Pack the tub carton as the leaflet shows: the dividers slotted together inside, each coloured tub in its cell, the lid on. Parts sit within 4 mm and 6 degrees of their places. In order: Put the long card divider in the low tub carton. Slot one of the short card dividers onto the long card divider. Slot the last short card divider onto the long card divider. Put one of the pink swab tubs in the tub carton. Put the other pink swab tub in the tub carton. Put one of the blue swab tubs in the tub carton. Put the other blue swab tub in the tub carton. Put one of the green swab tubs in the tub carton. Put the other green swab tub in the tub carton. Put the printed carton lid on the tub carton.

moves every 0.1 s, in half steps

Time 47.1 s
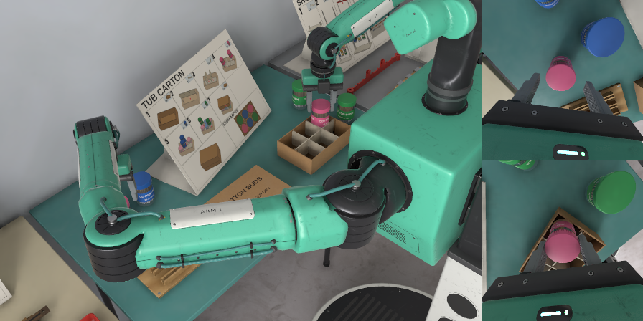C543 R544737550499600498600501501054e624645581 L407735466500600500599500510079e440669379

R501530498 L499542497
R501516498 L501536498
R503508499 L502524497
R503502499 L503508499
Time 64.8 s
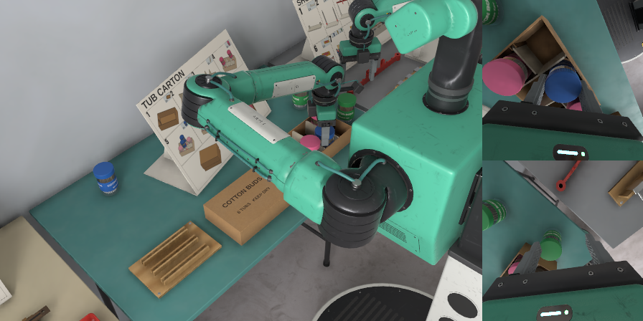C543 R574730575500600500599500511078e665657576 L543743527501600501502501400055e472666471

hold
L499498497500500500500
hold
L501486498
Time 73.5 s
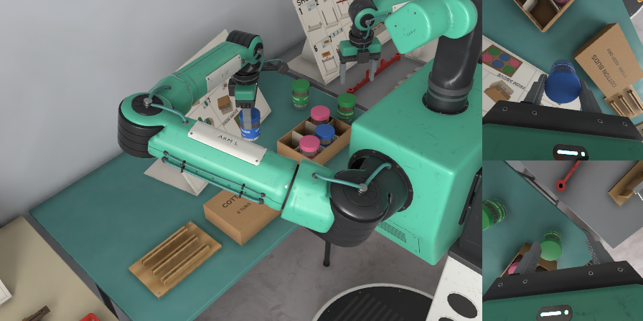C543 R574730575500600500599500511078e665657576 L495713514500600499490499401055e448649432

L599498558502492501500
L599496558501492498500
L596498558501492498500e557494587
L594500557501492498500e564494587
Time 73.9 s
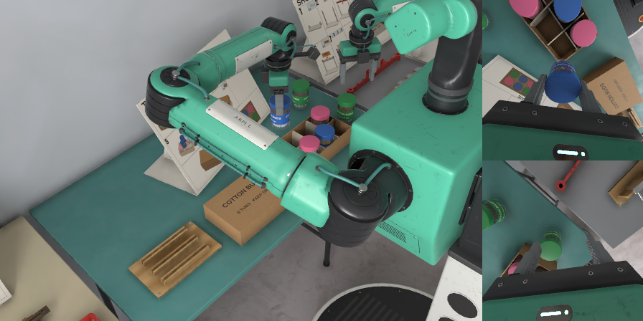C543 R574730575500600500599500511078e665657576 L515713527500600499496499400055e458648451

L594502554502492501500
L587508550502492501500
L565520537
L539526521501496498500
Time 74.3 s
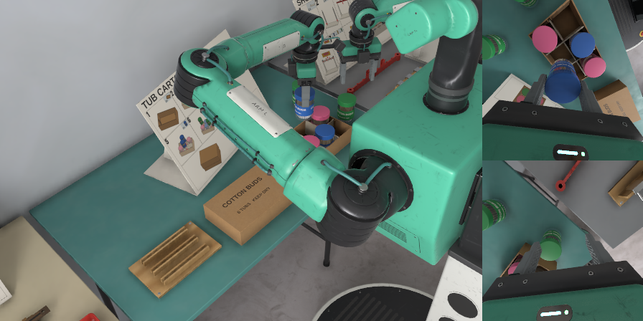C543 R574730575500600500599500511078e665657576 L531716537500600499500499400055e471648466

L516518508
hold
hold
hold
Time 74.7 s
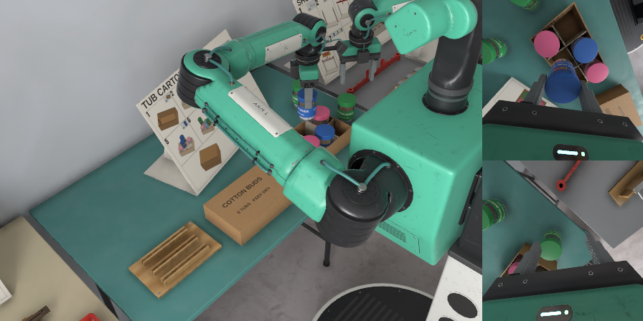C543 R574730575500600500599500511078e665657576 L532718538500600500501500400055e472650468

hold
hold
hold
L498496496
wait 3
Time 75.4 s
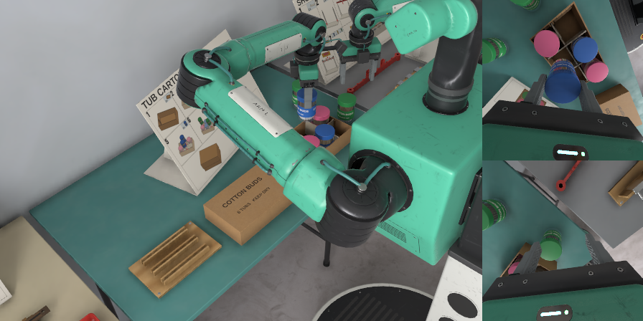C543 R574730575500600500599500511078e665657576 L532718538500600500501500400055e472649468

L502514497501500498500
L503532495
L503546495501500498500
L502546497
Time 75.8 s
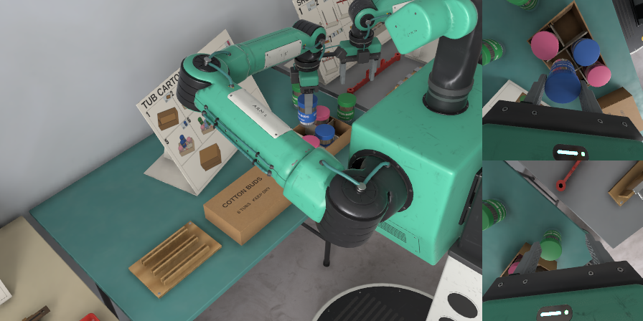C543 R574730575500600500599500511078e665657576 L532724538501600500501500400055e472653469

L502546497
L501546498
L499552497
L499554497
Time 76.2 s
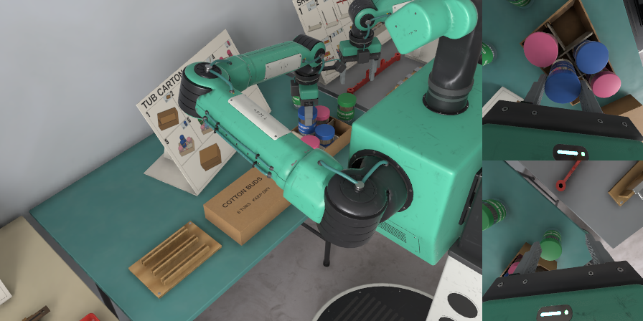C543 R574730575500600500599500511078e665657576 L532734538501600500501500400055e471659470

L499544497e504520508
L502528497
L502514497
L499508497
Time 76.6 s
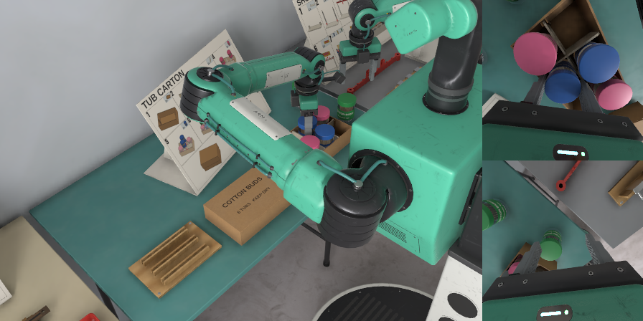C543 R574730575500600500599500511078e665657576 L532741538501600500501500400055e472662471

hold
L499500497
hold
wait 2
L499498497500500500513
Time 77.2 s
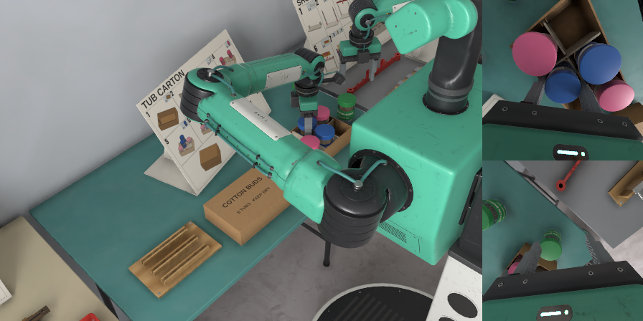C543 R574730575500600500599500511078e665657576 L532742538501600500501500400055e472662471

hold
hold
hold
L499494497
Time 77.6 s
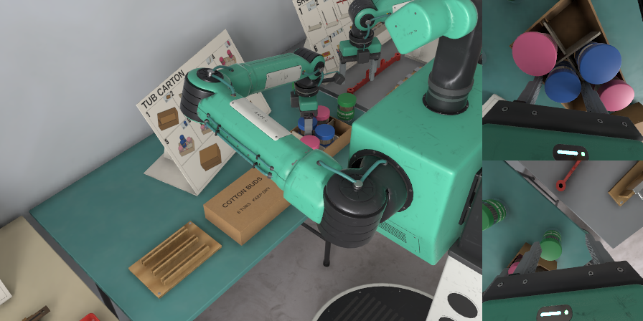C543 R574730575500600500599500511078e665657576 L532742538501600500501500400068e472662471

L499476497
L499454497500498500500
L494448491500486500500
L484456484500472500496
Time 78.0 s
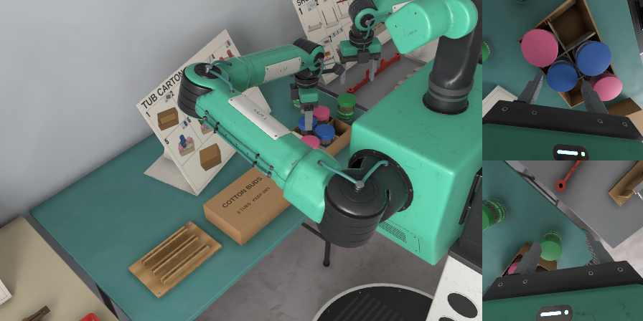C543 R574730575500600500599500511078e665657576 L532734537501600500508500400068e471658470

L474472478500464500500
R498498496 L467482470500462500500
R490498486 L465492466500460500500
R478496475 L464496468500460500500
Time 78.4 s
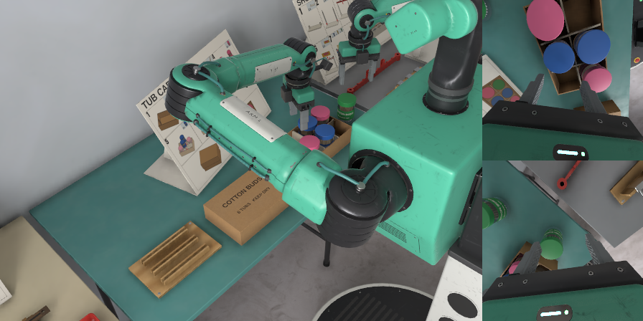C543 R573730573500600500599500511078e664657577 L525731531501600501536501407064e466654463

R467500463 L464498468499460502500
R460506459 L462500467499460502500
R468516466 L464502468500462500500
R481520478 L464502468500462500500
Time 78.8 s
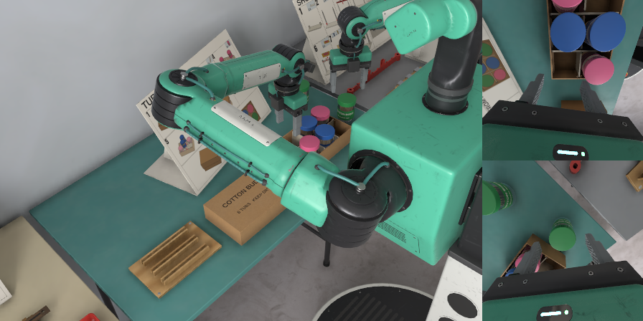C543 R566732567500600500599500511078e656655580 L517731525501600501560501420064e460653456

R493512488 L465502466500460500500e478490465
L465502466499460502500e481488468
R501498498 L464502468499460502500e481492468
L464504468498460499500e479498467
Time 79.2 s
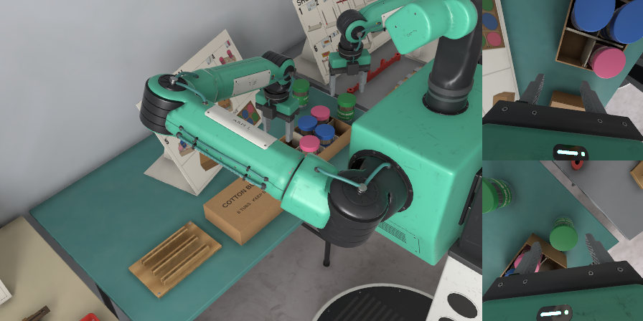C543 R566733566500600500599500511078e654655580 L510732519500600501581501441064e456650449

L464504468500460500500
L465502466500462500500
R499498497 L465502466500462500500
L464502468500460500500
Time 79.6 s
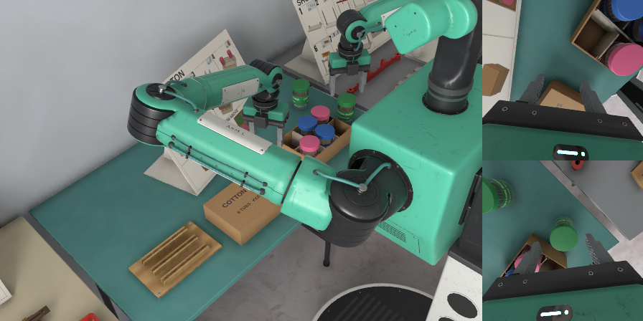C543 R565733566500600500599500511078e654655580 L502733512500600501594500467064e452650441

L464502468499460502500
L464502468497462501500
L465502466498460499500
L464502468500460500500
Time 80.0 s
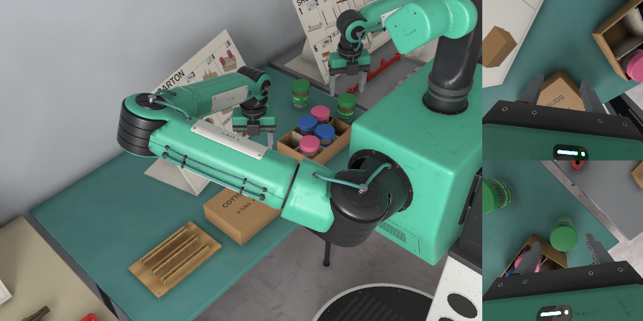C543 R565733566500600500599500511078e654655580 L496734507500600500600500491064e448649433

L464502468500460500500
L465504466499462502500e489494463
L465504466499462502500e490494464
L464502468500460500500e490496462
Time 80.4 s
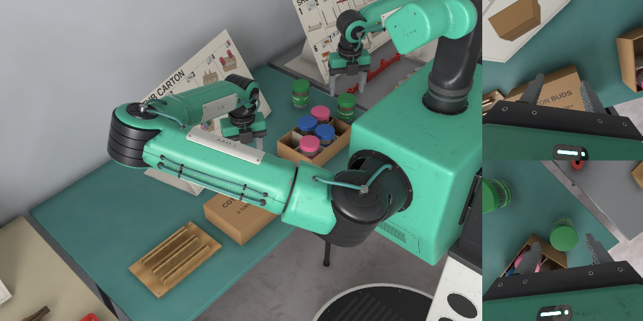C543 R565733566500600500599500511078e654655580 L488735500500600500598500520064e445648424

L464504468500460500500
L464506468500460500500
L465508469500462500500
L465510469500460500500
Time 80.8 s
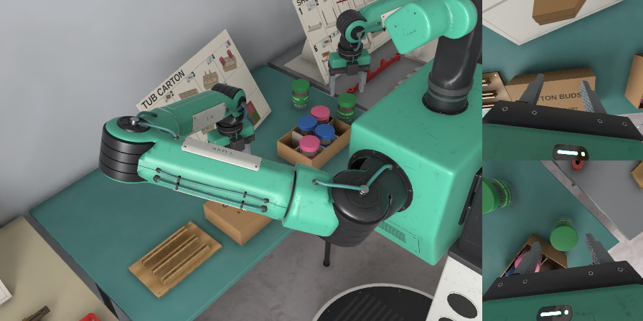C543 R565733566500600500599500511078e654655580 L480737493500600501586499550064e443649415

L469512471499462502500
L474516475499466502500
L482520480500472500500
L491518489500480500500
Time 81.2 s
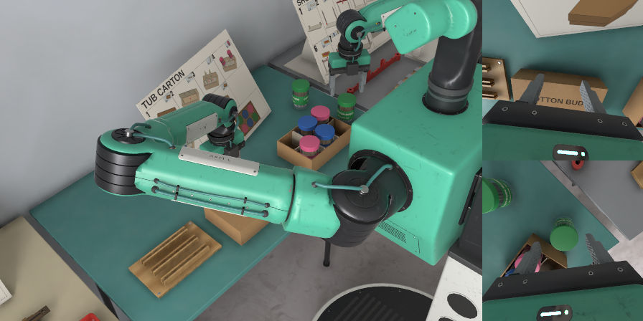C543 R565733566500600500599500511078e654655580 L475740489500600501572500569064e442651409

L496510495500490500500
L501502498500496500500
hold
hold
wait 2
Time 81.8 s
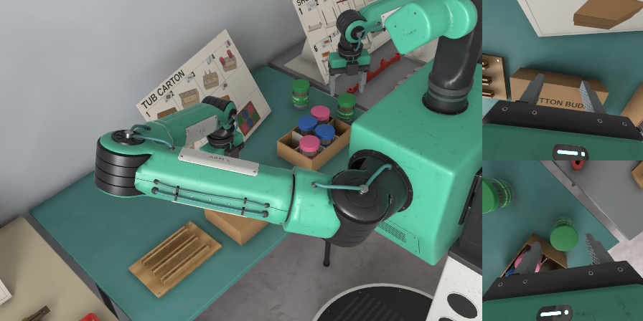C543 R565733566500600500599500511078e654655580 L474741489500600500570500571064e442651409

hold
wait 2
R503512495
R506526495
R506540495
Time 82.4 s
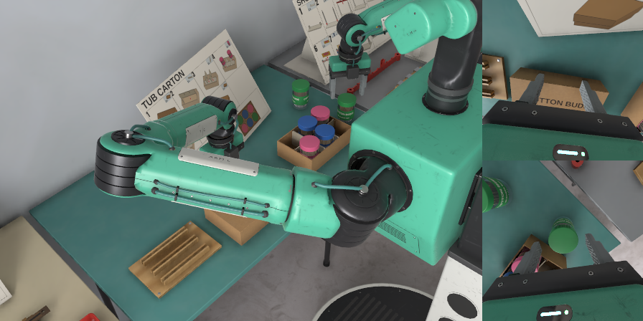C543 R566737565500600500599500511078e654656580 L474741489500600500570500571064e442651409

R502544497e487508505
R501536498
R501522498
R502510497 L501498498
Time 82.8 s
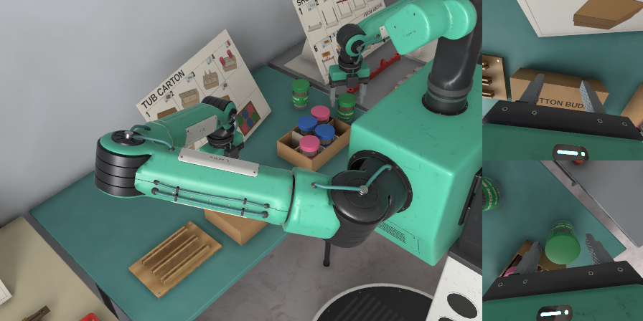C543 R566744565500600500599500511078e652658581 L474741489500600500570500571064e442651409

hold
R499498497
R498498499500500500471
hold
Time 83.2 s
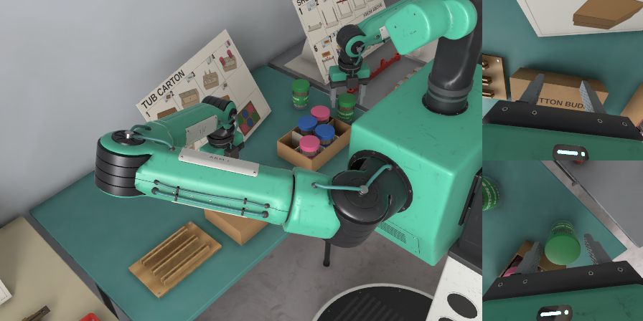C543 R566744565500600500599500511064e652658581 L474741489500600500570500571064e442651409

hold
hold
R502494497
R502478497502502501494
R499456497
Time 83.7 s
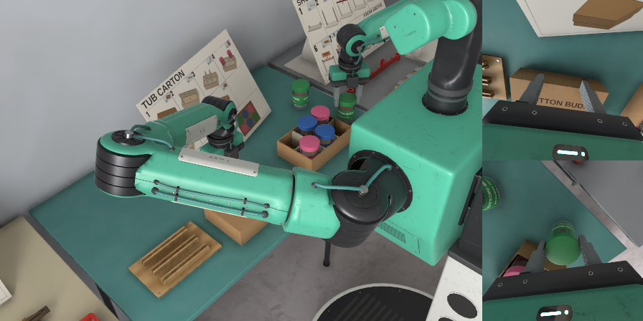C543 R566743565500600500599500510054e653658581 L474741489500600500570500571064e442651409

R497432491500502500500
R494414481500504500500
R486412464500506500500e486460495
R479418449e471454497
